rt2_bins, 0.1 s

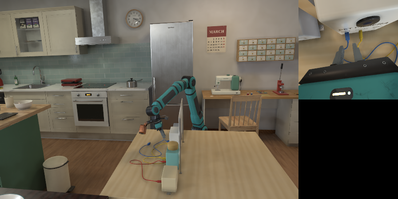R 767 -116 85, -11 35 -93, 94 35 2, 27. Base. Camera 2347 538 776, -88 -43 -22, -43 90 -4

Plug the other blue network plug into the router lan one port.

0 134 111 130 133 121 159 209 128 128 128
